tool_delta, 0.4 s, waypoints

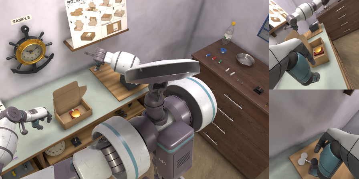R -113 1303 1386, -16 98 7, 37 -1 93, 9, tips 24 37 133, 26 80 135, 9 55 93. L -371 1243 820, 11 98 14, -61 18 -77, 16, tips 22 -33 153, 23 -83 154, 8 -55 93. Base. Camera 1367, 8 74 67, 99 -11 0

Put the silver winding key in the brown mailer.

R500499555500500500499t500500500i500500500m500500500 L500500500500500500501t500500500i500499500m500500500 B500500500
